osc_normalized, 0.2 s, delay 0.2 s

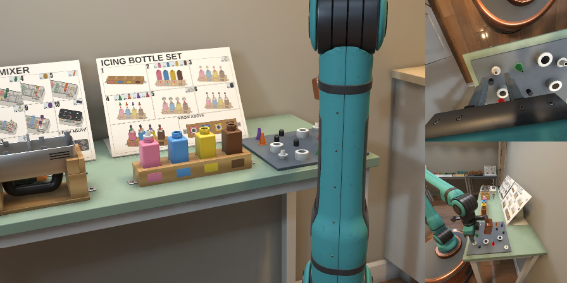R 298 -357 80, 0 0 -100, 39 92 0, 36. Camera -494 848 506, 70 -64 -31, -68 -73 -4

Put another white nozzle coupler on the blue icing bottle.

[0.001, 0.004, -0.014, 0.000, 0.000, 0.000, 0.34]
